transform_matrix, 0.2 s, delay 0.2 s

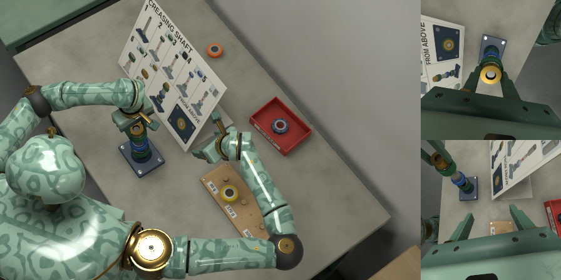R 465 -235 202, 25 53 -81, 90 -43 0, 80. L 441 -23 196, 1 0 -100, -83 56 -1, 43. Base. Camera -235 -474 1760, 41 14 -90, 35 -94 2
right matrix: 0.351 0.901 0.254 0.465 0.731 -0.433 0.526 -0.235 0.584 0.001 -0.811 0.202; gripper: 0.080
left matrix: -0.560 -0.828 0.015 0.441 -0.828 0.560 0.005 -0.023 -0.012 -0.009 -1.000 0.196; gripper: 0.043
base: 0.000 0.000 0.000

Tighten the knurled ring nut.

right matrix: 0.351 0.901 0.254 0.465 0.732 -0.433 0.526 -0.235 0.584 0.001 -0.812 0.202
left matrix: -0.589 -0.808 0.014 0.440 -0.808 0.589 0.005 -0.023 -0.012 -0.009 -1.000 0.195; gripper: 0.056
